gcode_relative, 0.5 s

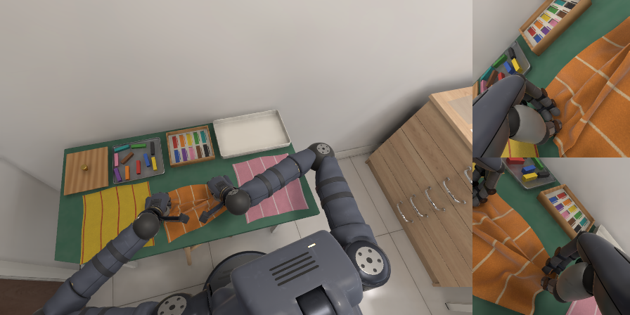R 414 62 60, 3 0 -100, 96 28 3, 2, tips 15 38 124, 21 54 126, 4 57 125, -13 50 121, -28 52 109. L 423 248 22, 0 0 -100, -98 17 0, 4, tips 15 -37 124, 21 -56 125, 4 -57 125, -13 -54 122, -28 -56 109. Base. Camera 110 106 924, 45 -16 -88, -28 -96 3

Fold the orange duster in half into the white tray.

T1 G91 G1 X0.0 Y0.0 Z0.0 A0.0 B0.0 C0.0 S0.7
T2 G91 G1 X0.0 Y0.7 Z10.0 A1.9 B10.7 C0.2 S21.3
T2 M100 (thumb) 0.1 6.2 0.0
T2 M100 (index) -0.6 -4.8 -0.2
T2 M100 (middle) 0.0 -5.1 0.2
T2 M100 (ring) 0.0 -9.0 -0.1
T2 M100 (little) -0.1 -8.7 0.3
